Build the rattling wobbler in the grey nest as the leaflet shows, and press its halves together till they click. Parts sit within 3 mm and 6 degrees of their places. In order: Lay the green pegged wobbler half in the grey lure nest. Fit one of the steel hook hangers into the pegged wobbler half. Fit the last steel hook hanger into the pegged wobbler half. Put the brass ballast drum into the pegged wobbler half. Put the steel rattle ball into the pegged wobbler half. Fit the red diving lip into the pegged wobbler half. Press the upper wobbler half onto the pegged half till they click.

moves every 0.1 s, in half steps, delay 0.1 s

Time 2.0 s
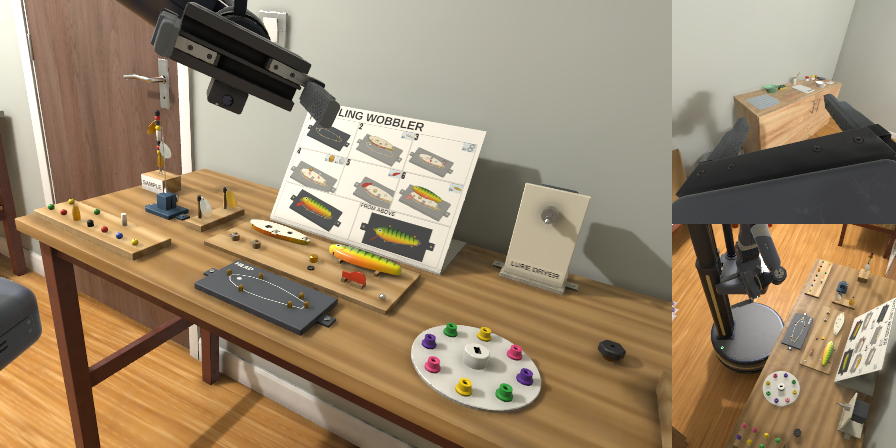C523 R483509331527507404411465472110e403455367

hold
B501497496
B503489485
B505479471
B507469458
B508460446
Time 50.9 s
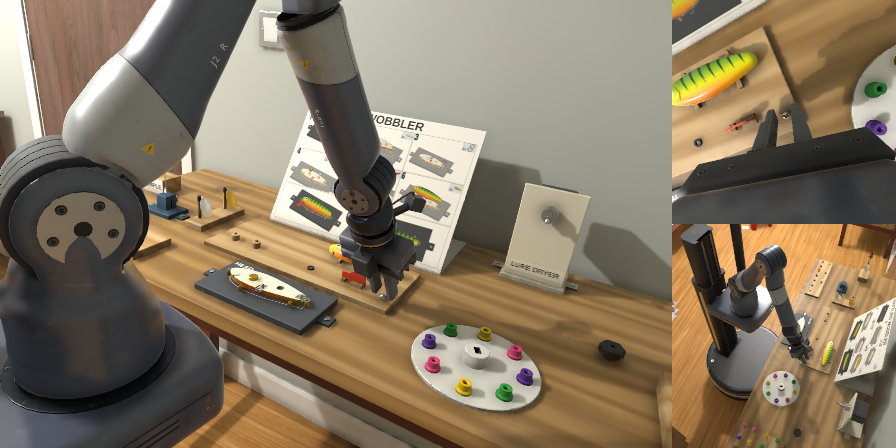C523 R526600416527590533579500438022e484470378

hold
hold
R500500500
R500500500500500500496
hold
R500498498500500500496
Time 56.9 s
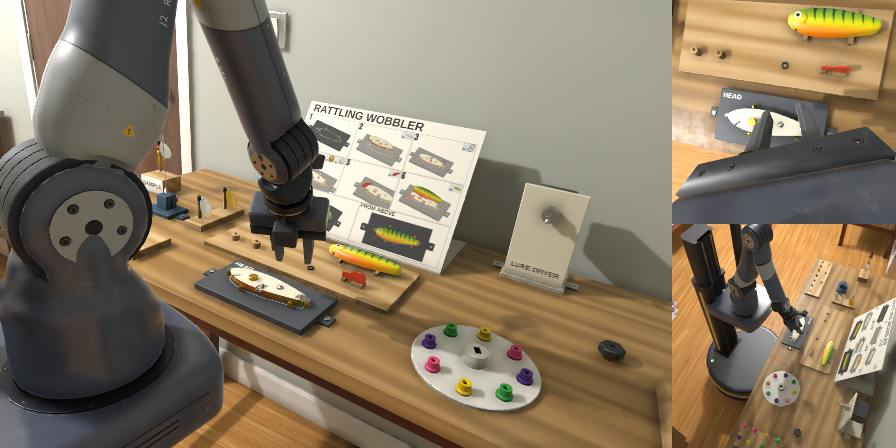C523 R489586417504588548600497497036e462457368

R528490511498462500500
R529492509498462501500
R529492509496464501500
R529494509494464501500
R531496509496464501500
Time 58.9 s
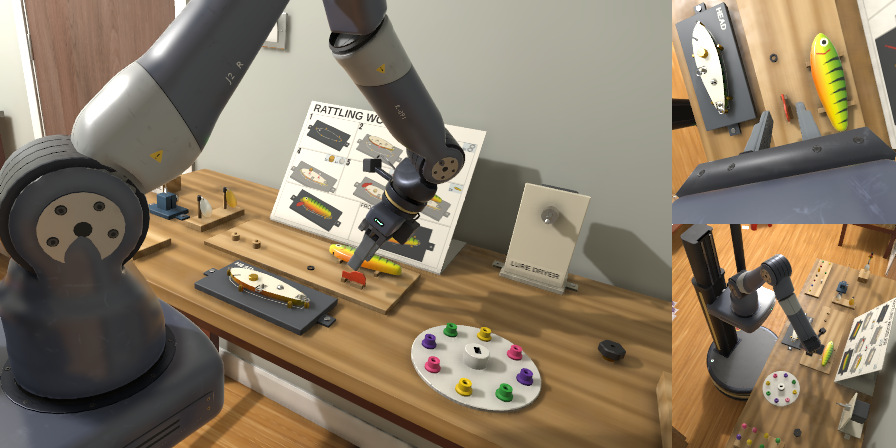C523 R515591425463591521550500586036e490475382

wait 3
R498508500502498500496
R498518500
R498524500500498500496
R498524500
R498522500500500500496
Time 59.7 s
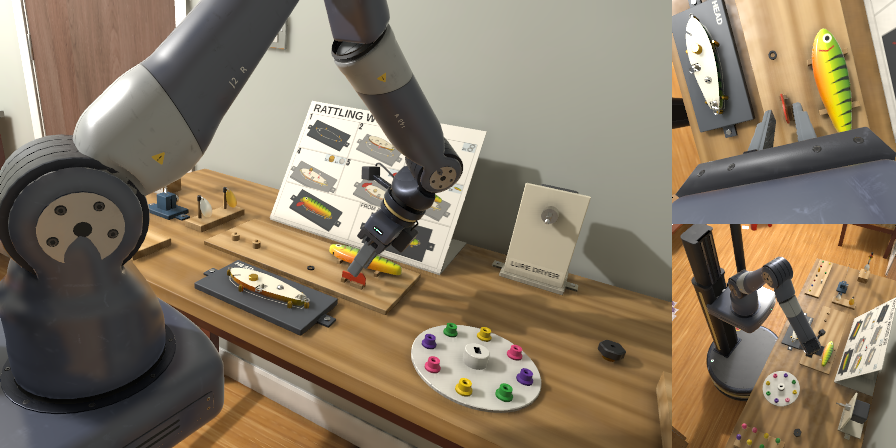C523 R515595426463590521549500587028e492477383

R499516498
R500508498500500500496
hold
R498498500500500498496
R498498500
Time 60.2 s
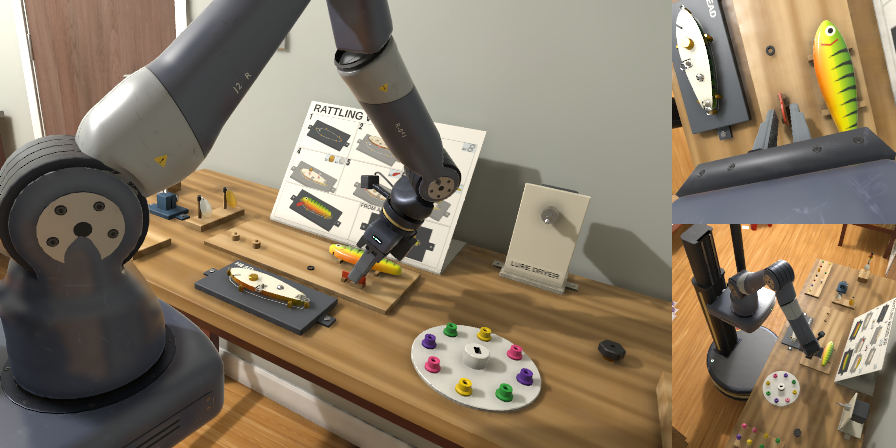C523 R515598426463590521549500587016e493479384

hold
R500498498500500500484
hold
hold
hold
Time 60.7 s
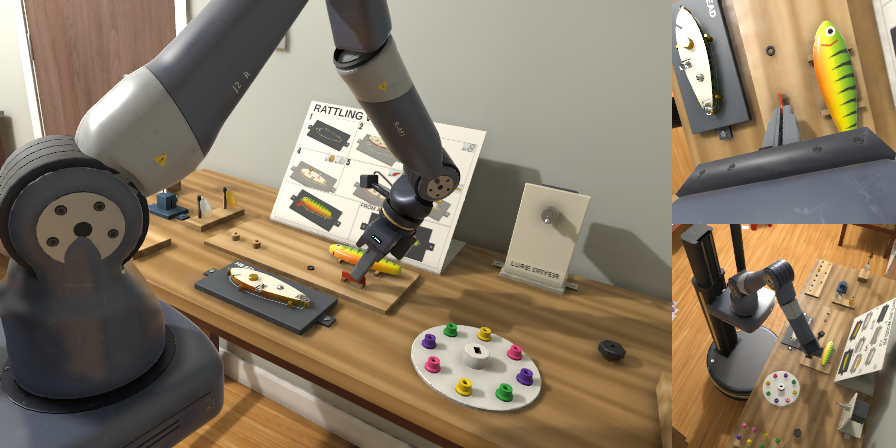C523 R515598426463591521549500587002e493479384

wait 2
R499488498
R499476498
R496470499500504500500
R494468501500510498500
R486470499500516500500
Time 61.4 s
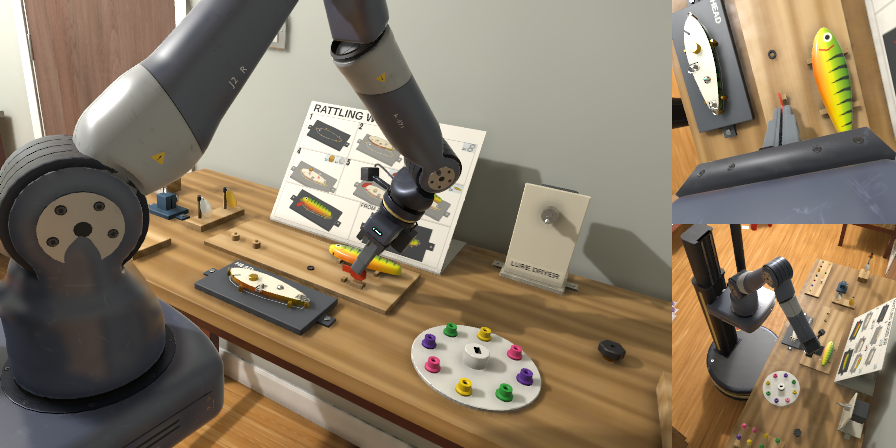C523 R514593426464591522551500586002e490475382

R478476499501524502500
R474482498500530502500
R472484497500532500500
R471486499500532500500
R471488499500534500500
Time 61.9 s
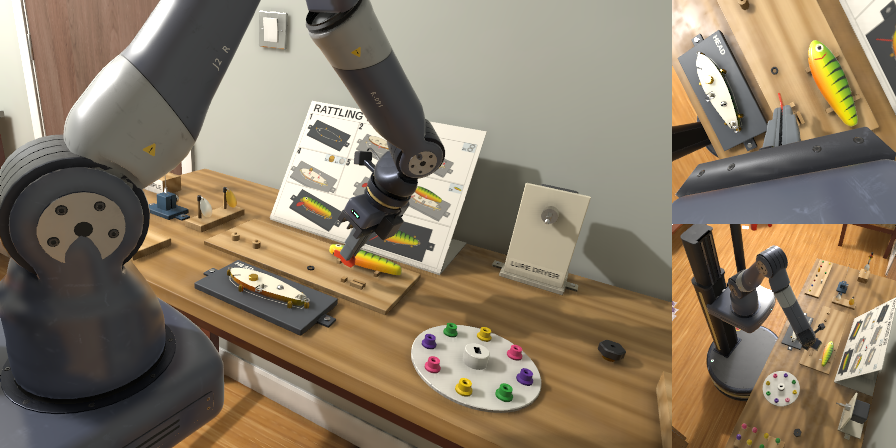C523 R508587425470590531571500570002e482468377

R471490499500536500500
R470492497500536500500
R470494497502536500500
R469494499502536500500
R471494499502534500500
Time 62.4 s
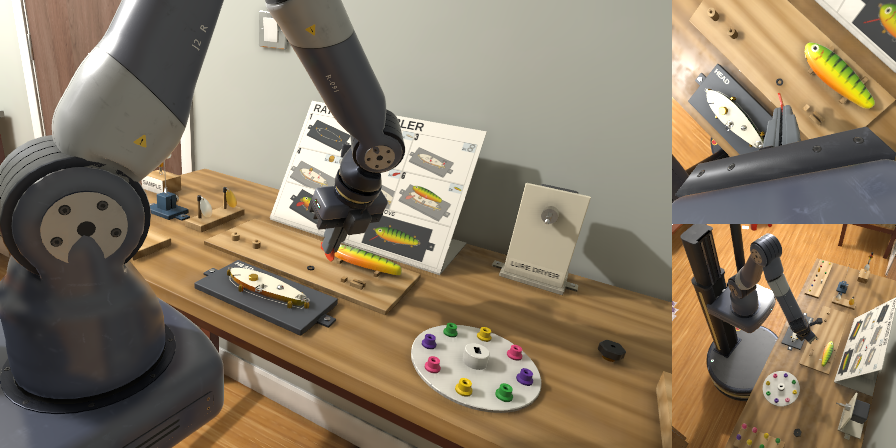C523 R500585425482590540591499542002e473462374

R470494497502534500500
R472494497502534499500
R470496497504534499500
R470496497504534501500
R472496495504534501500
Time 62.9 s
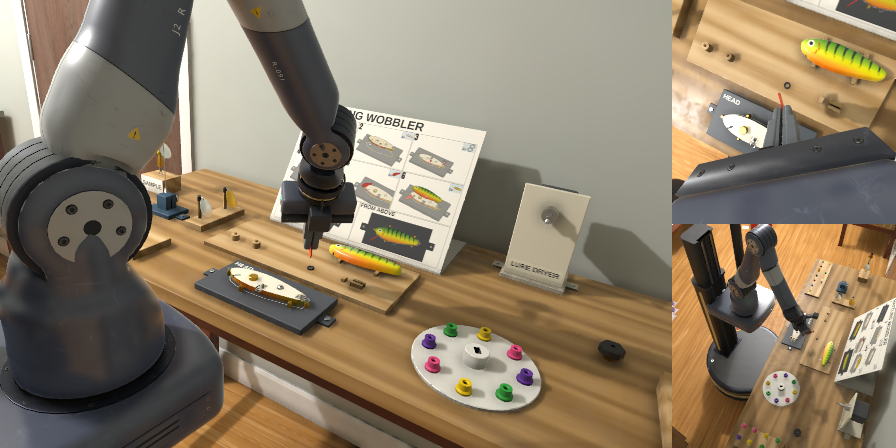C523 R492584425496589546599499510002e464458371

R472498495504534501500
R470498495503536503500
R470498497503536505500
R470500495501536504500
R470500495499536504500
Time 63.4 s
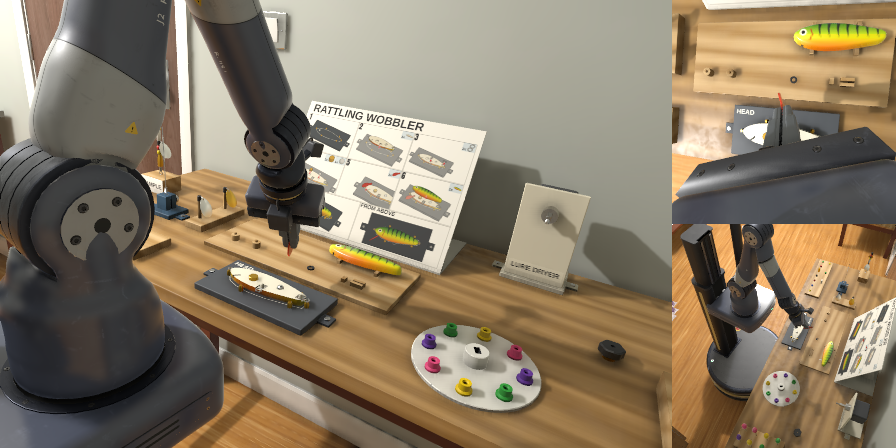C523 R484584424510587547597502476002e456455369

R471500493498536501500
R471500493497532497500
R472502495498528493500
R473502493499530494500
R471502493501534496500
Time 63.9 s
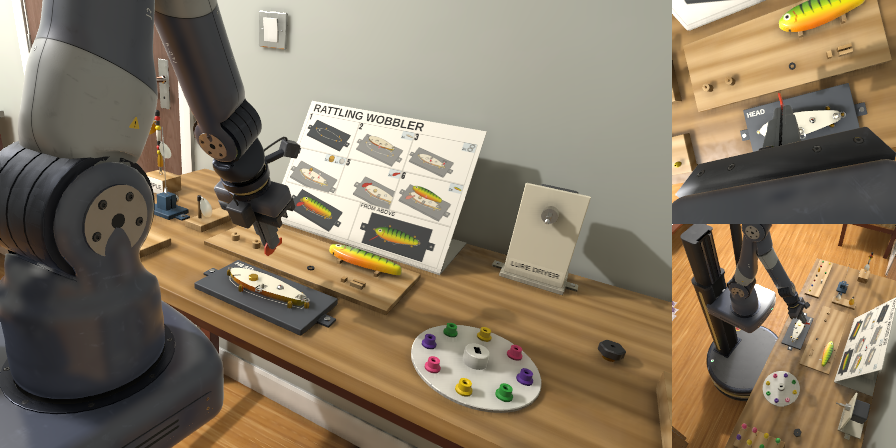C523 R476584423524588541586500449002e449455370

R471504493502536500500
R471506493501536504500
R471506493501536504500
R469506493499536504500
R469506493499536504500
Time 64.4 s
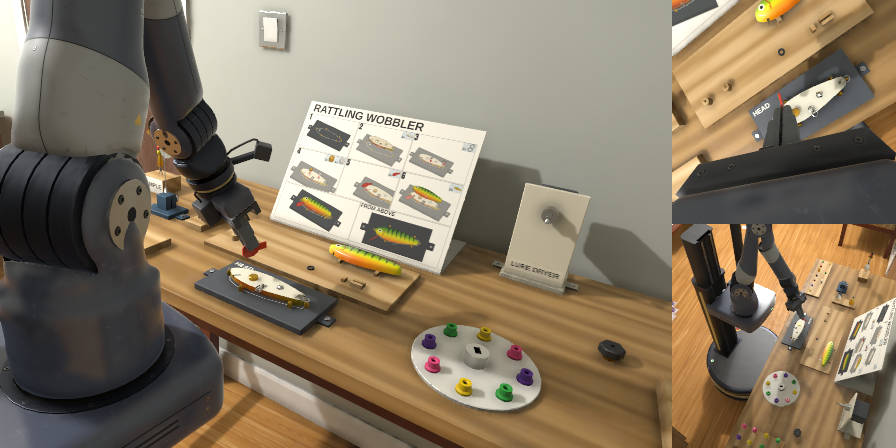C523 R467585421537588530562501421002e442455374

R471508493499536504500
R471512493499532504500
R473514493499530504500
R479520493499524504500
R485526494497518503500
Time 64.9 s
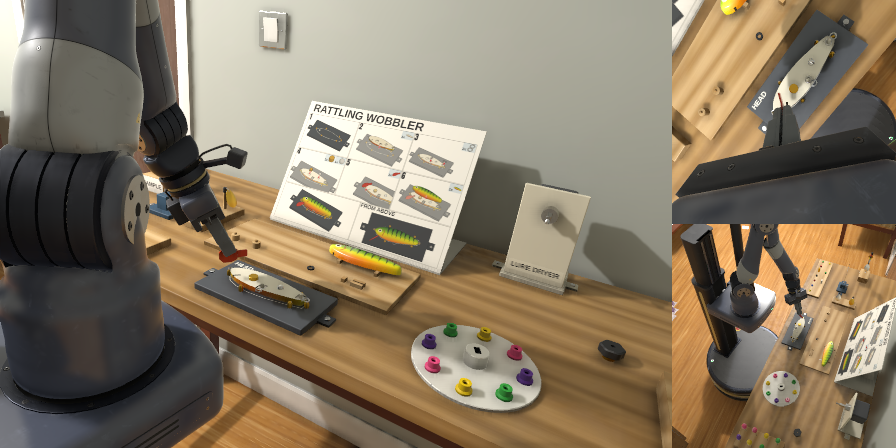C523 R460588419541589518536502407002e437457379

R493526496496514501500
R499520498
R500512498500502500500
R500504498500502500500
hold
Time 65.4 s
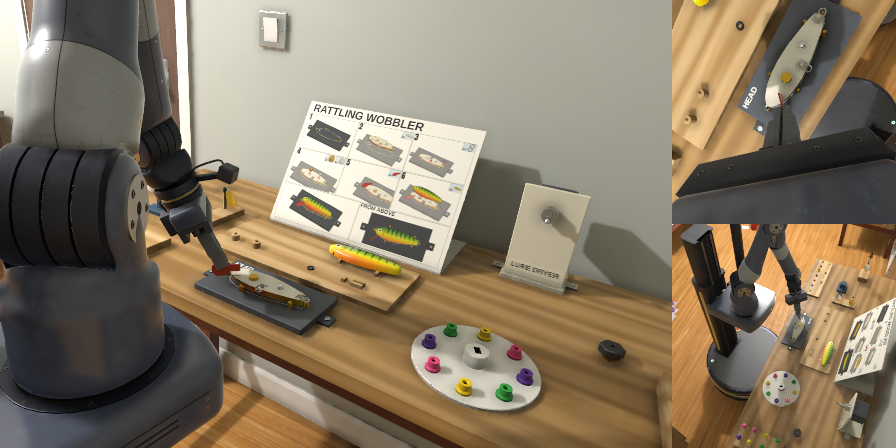C523 R457594419542590511526500403002e435461387

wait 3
R502498500
hold
R502498499
hold
hold
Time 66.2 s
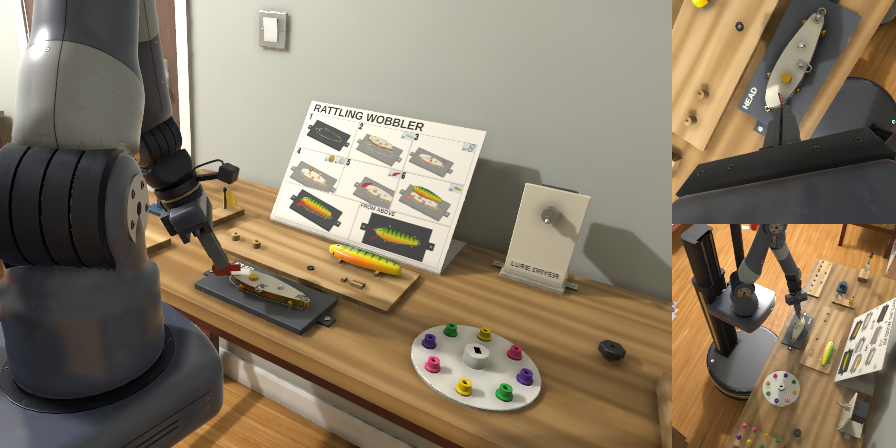C523 R458594419542590511525500403002e435460387

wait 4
R500504500
R498508500
R498508500
R500508498
R502506499
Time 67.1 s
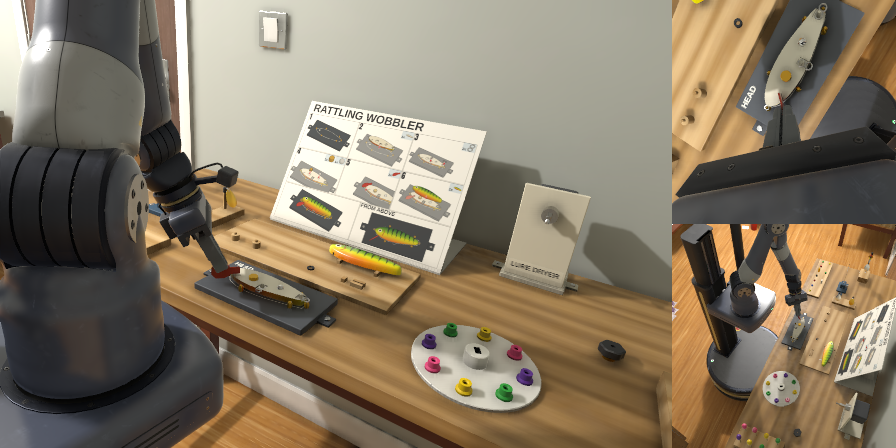C523 R457595419542590511525500403002e435461389

R502504499
R500502500
hold
R500500500
R500500502
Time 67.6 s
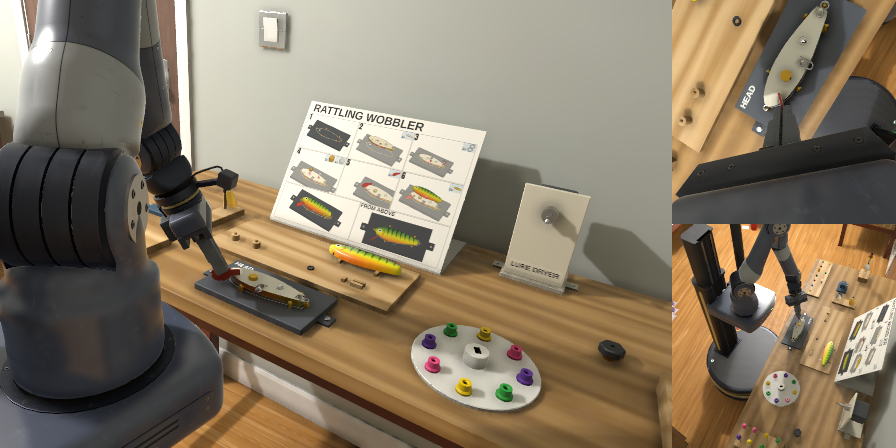C523 R457596419542590511525500403002e435462390

hold
R502502499
hold
hold
R500500498
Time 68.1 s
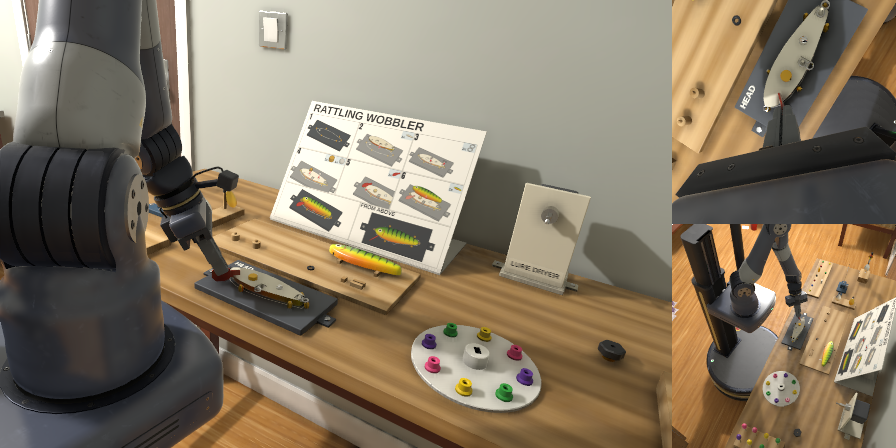C523 R457597419542590511525500403002e435463391

hold
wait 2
R500500498
R502502499
R502504499
hold
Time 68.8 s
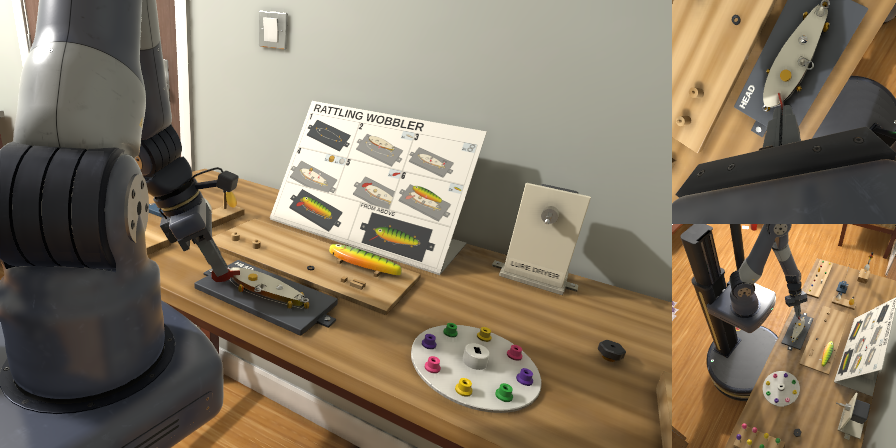C523 R457597419542590511525500403002e435463391

hold
hold
hold
R500500498500500500512
hold
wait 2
